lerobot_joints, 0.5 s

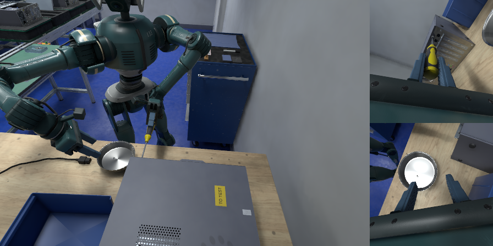R joints 103 80 -98 94 -60 82 -67, 436 -375 1083, 9 50 -86, 98 -18 0, 57. L joints 101 -10 -134 107 -14 -80 -121, 444 -166 1050, 77 -64 1, -11 -14 -98, 24. Torso joints 450. Camera 927 -429 1576, -54 50 -68, 65 76 4
{"right_j1.pos": 102.6, "right_j2.pos": 80.1, "right_j3.pos": -97.8, "right_j4.pos": 93.9, "right_j5.pos": -59.6, "right_j6.pos": 81.8, "right_j7.pos": -66.8, "right_grip.pos": 52, "left_j1.pos": 101.2, "left_j2.pos": -10.5, "left_j3.pos": -134.4, "left_j4.pos": 107.4, "left_j5.pos": -14.3, "left_j6.pos": -80.2, "left_j7.pos": -121.1, "left_grip.pos": 22, "t1.pos": 449.6}

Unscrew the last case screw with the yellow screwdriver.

{"right_j1.pos": 102.6, "right_j2.pos": 80.0, "right_j3.pos": -97.7, "right_j4.pos": 93.7, "right_j5.pos": -59.6, "right_j6.pos": 81.9, "right_j7.pos": -66.9, "right_grip.pos": 52, "left_j1.pos": 106.2, "left_j2.pos": -14.0, "left_j3.pos": -137.1, "left_j4.pos": 107.5, "left_j5.pos": -10.2, "left_j6.pos": -78.6, "left_j7.pos": -93.6, "left_grip.pos": 0, "t1.pos": 448.4}
